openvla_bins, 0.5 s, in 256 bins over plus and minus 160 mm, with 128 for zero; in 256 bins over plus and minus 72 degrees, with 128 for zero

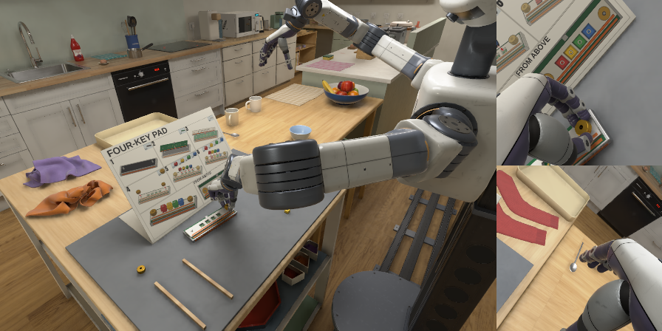R 100 -369 1025, 3 85 53, -83 -28 48, 96, tips 15 -12 123, 21 106 124, 4 106 125, -13 107 122, -28 104 102. L -65 129 906, 3 85 52, 57 42 -71, 13, tips 15 -34 123, 23 -62 124, 6 -62 125, -10 -43 56, -22 -42 51. Base. Camera 633, -3 -85 -53

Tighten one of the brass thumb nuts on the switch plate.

128 128 128 128 128 128 255 128 128 128 128 128 128 128 128 128 128 128 128 128 128 128 128 127 128 128 132 130 0 129 128 128 128 128 128 127 128 128 128 128 128 128 128 128 128 128 128
